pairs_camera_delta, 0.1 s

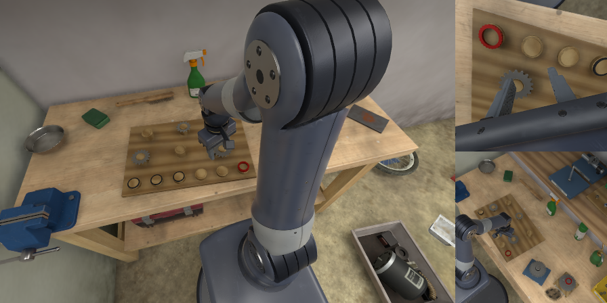R -30 -2 687, 0 57 82, -75 54 -37, 51. Camera 668, 0 -57 -82

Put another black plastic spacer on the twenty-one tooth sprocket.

position x=-50 y=+20 z=-6 rotation rx=+0.0 ry=-2.1 rz=-2.2
